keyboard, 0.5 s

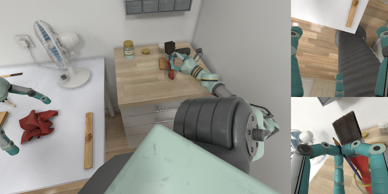R 149 460 690, -65 -5 76, 33 88 35, 3, tips 0 -9 133, 11 6 132, -7 3 133. L -330 322 196, 0 100 0, 57 0 82, 142, tips 0 82 147, 71 -41 147, -71 -41 147. Camera 628, 0 76 65, 100 0 0

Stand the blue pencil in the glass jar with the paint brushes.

R> a2 f10 s1 k1 x3
